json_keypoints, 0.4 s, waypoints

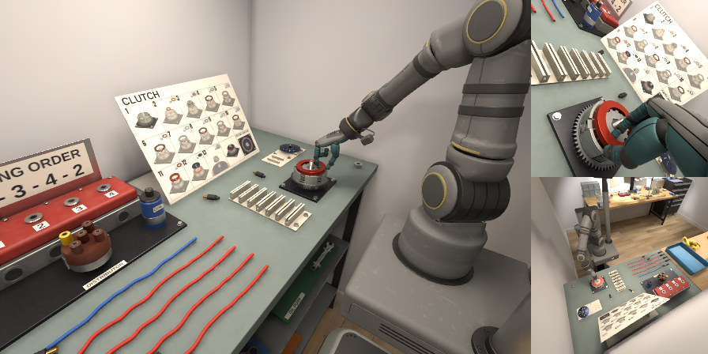R 377 -152 75, 2 -1 -100, 95 31 1, 7, tips 13 26 104, 14 51 106, 6 38 52. Base. Camera 121 536 452, 48 -72 -51, -82 -57 3
{"arm": {"points": [375.3, -150.9, 195.5, 364.5, -155.9, 75.3, 389.8, -147.8, 75.7], "thumb": [12.6, 25.7, 104.2], "index": [14.0, 51.5, 106.0], "middle": [5.7, 38.4, 52.4]}, "base": [0.0, 0.0, 0.000]}

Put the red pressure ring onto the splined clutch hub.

{"arm": {"points": [375.3, -150.9, 195.6, 363.1, -156.4, 75.4, 391.4, -147.3, 75.8], "thumb": [12.6, 23.2, 104.2], "index": [13.5, 54.9, 105.6], "middle": [5.7, 37.3, 56.9]}}
